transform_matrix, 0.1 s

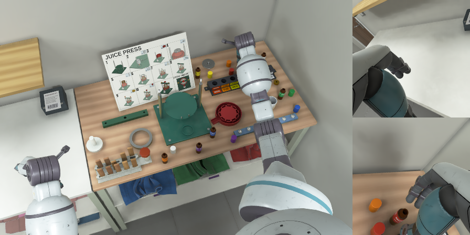R 349 -1059 119, 0 2 -100, -5 -100 -2, 45, tips 21 26 153, 33 91 154, 9 90 154. L 808 -34 290, 0 0 -100, -100 0 0, 119, tips 21 13 152, 30 -130 154, 6 -130 154. Base. Camera 157 163 1406, 23 -48 -84, -91 -41 -1
right matrix: 0.998 -0.055 0.005 0.349 -0.055 -0.998 0.016 -1.059 0.004 -0.017 -1.000 0.119; gripper: 0.045; thumb: 0.021 0.026 0.153; index: 0.033 0.091 0.154; middle: 0.009 0.090 0.154
left matrix: 0.000 -1.000 0.000 0.808 -1.000 0.000 0.001 -0.034 -0.001 0.000 -1.000 0.290; gripper: 0.119; thumb: 0.021 0.013 0.152; index: 0.030 -0.130 0.154; middle: 0.006 -0.130 0.154
base: 0.000 0.000 0.000

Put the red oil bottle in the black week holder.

right matrix: 0.996 -0.089 0.004 0.346 -0.089 -0.996 -0.001 -1.070 0.004 0.001 -1.000 0.111; thumb: 0.021 0.025 0.153; index: 0.034 0.091 0.154; middle: 0.009 0.091 0.154
left matrix: 0.000 -1.000 0.000 0.808 -1.000 0.000 0.000 -0.034 0.000 0.000 -1.000 0.291
